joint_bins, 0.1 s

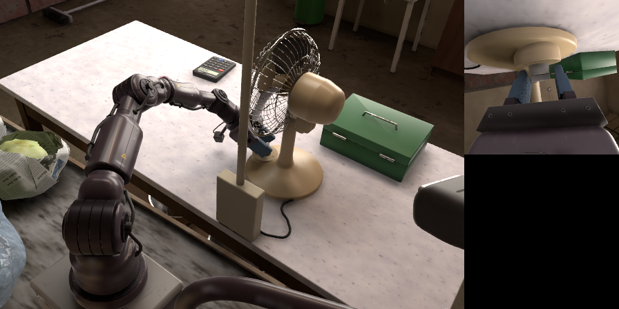R joints -39 78 -39 60 -16 49 103, 564 55 64, 33 -69 -64, 90 43 0, 43. Camera -228 -420 833, 60 45 -66, 62 -79 3

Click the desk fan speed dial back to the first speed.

132 133 129 115 131 142 131 118
